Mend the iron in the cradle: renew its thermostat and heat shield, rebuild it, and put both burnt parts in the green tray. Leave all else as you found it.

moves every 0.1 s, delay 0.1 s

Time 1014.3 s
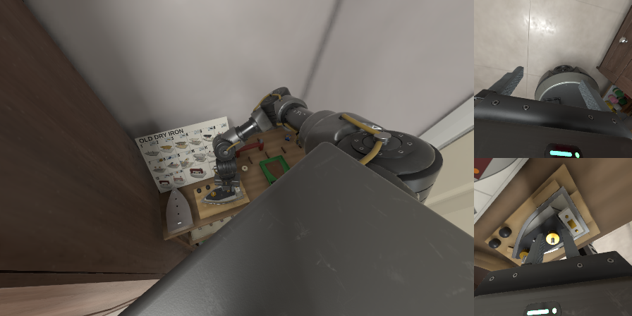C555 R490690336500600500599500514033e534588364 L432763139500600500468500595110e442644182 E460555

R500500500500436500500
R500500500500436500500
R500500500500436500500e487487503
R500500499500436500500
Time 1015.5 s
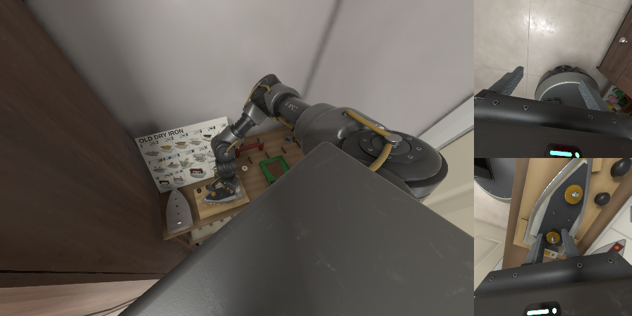C555 R490690336500600501407499537033e527580365 L432763139500600500468500595110e442644182 E460555

R500500500500484500500
R500500500499529500500
R501500500499557500500
R501500500500564500500
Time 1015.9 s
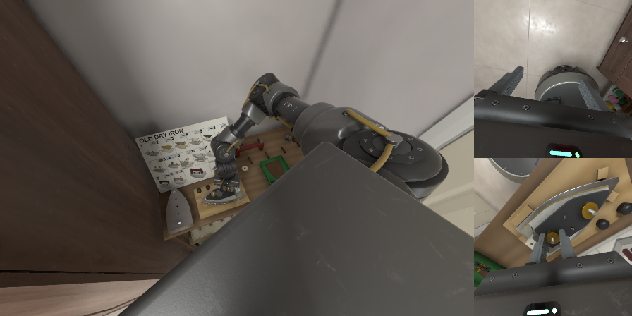C555 R490690336500600500405500531024e528581365 L432763139500600500468500595110e442644182 E460555

R501500500500565500494
R501500500500564500500e510510498
R500500500500565500500
R500500500500564500500
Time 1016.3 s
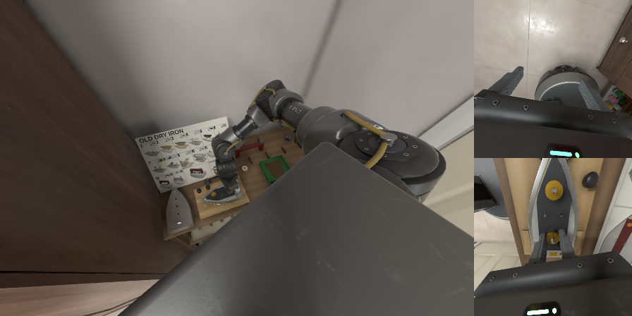C555 R490690336500600500463500593024e532586364 L432763139500600500468500595110e442644182 E460555

R500500500500564500500
R501500500500565500500
R501500500500565500500
R501500500499565500500e509510497
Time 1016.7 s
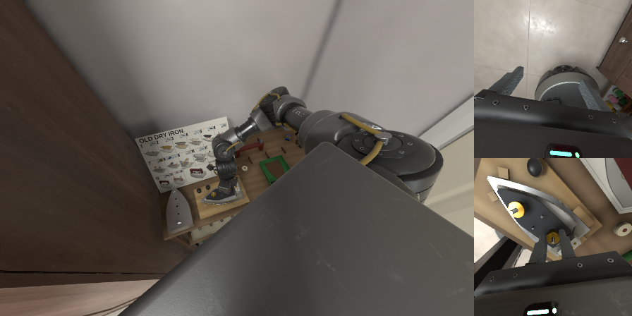C555 R490690336500600500548500588024e536591363 L432763139500600500468500595110e442644182 E460555

R501500500499564501500
R501500500500564501500
R501500500500564500500
R501500500500565500500
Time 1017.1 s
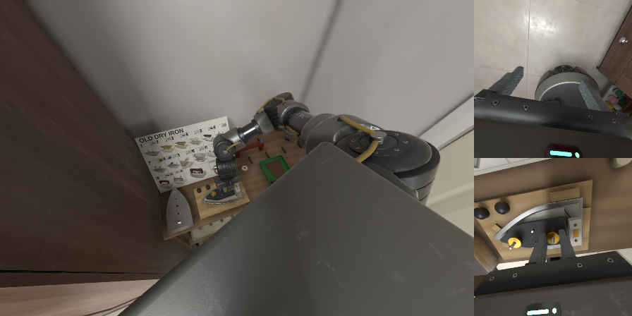C555 R490690336499600500598500520024e540595361 L432763139500600500468500595110e442644182 E460555

R500500500499564500500e506508496
R500501500499565500500
R500501500500565500500
R501501500500564500500
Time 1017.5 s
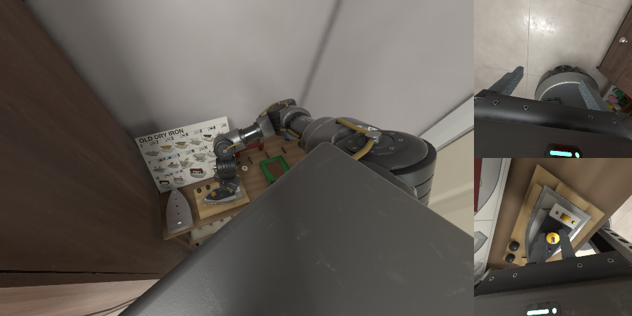C555 R490690336500600500578500437024e542599359 L432763139500600500468500595110e442644182 E460555

R501501500500564500500e505507496
R501501500500564500500e501500500
R501501500499565500500
R500501500499565500500e501500500
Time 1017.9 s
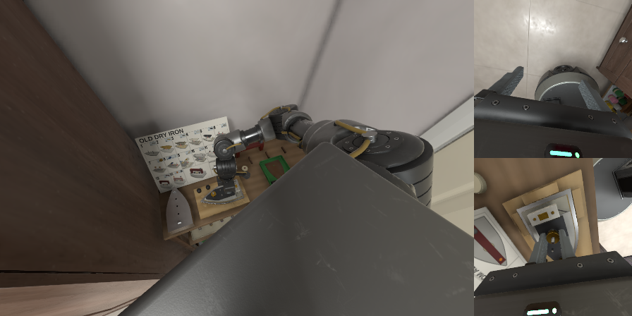C555 R490690336500600500502500400024e543600358 L432763139500600500468500595110e442644182 E460555

R500501500499564500500e501500500
R500501500500560500500
R500501500500540500500
hold
